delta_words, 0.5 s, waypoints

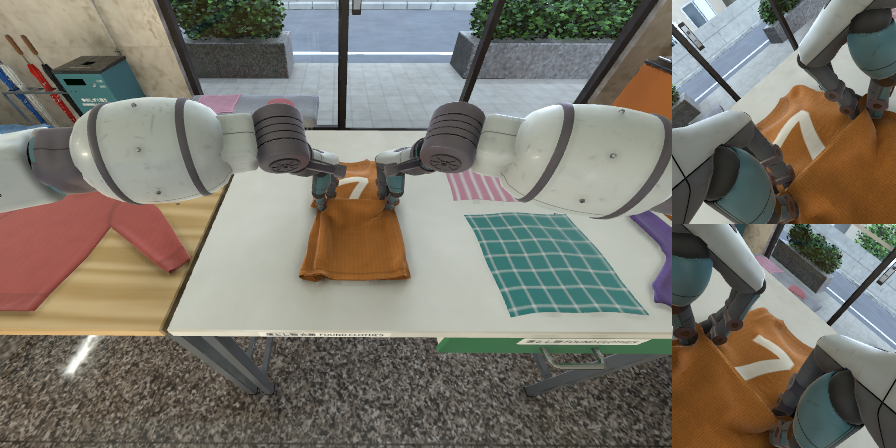R 125 434 476, -1 100 1, -30 -1 95, 2, tips 20 41 154, 30 62 155, 7 64 154. L -29 435 472, 0 100 0, -31 0 -95, 1, tips 22 -43 154, 34 -65 155, 6 -65 155. Base. Head 0 48. Camera 1274, 0 74 67, 100 0 0

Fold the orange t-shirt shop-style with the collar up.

R up 43 away 25 tipaway 0 close 2t505538484i498476489m500490495 L left 1 up 41 away 26 tipaway 0 close 1t503465485i494521490m501512494 B500500500
